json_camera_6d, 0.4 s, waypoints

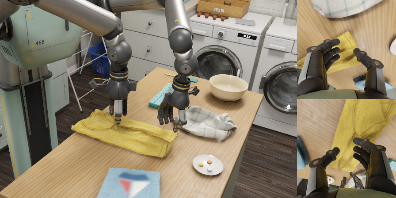R -105 56 1113, -7 86 51, -8 -51 86, 34, tips 0 -27 145, 23 25 147, 0 25 147, -23 25 147. L 81 87 1148, -17 85 50, 53 51 -68, 34, tips 0 27 145, 23 -25 147, 0 -25 147, -23 -25 147. Base. Camera 708, 6 -86 -50
{"right": {"position": [-0.105, 0.056, 1.113], "rotation": [-0.995, -0.017, -0.100, -0.077, -0.513, 0.855], "gripper": 0.034, "thumb": [0.000, -0.027, 0.145], "index": [0.023, 0.025, 0.147], "middle": [0.000, 0.025, 0.147], "ring": [-0.023, 0.025, 0.147]}, "left": {"position": [0.081, 0.087, 1.148], "rotation": [0.828, -0.156, 0.538, 0.534, 0.507, -0.676], "gripper": 0.034, "thumb": [0.000, 0.027, 0.145], "index": [0.023, -0.025, 0.147], "middle": [0.000, -0.025, 0.147], "ring": [-0.023, -0.025, 0.147]}, "base": [0.000, 0.000, 0.000]}

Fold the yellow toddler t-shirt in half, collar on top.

{"right": {"position": [-0.063, 0.079, 1.086], "rotation": [-0.902, 0.186, -0.390, -0.426, -0.530, 0.733], "gripper": 0.034, "thumb": [0.000, -0.026, 0.145], "index": [0.023, 0.025, 0.147], "middle": [0.000, 0.025, 0.147], "ring": [-0.023, 0.024, 0.147]}, "left": {"position": [0.088, 0.086, 1.155], "rotation": [0.510, -0.318, 0.799, 0.834, 0.411, -0.369], "gripper": 0.034, "thumb": [0.000, 0.026, 0.145], "index": [0.023, -0.025, 0.147], "middle": [0.000, -0.024, 0.147], "ring": [-0.023, -0.024, 0.147]}, "base": [0.000, 0.000, 0.000]}
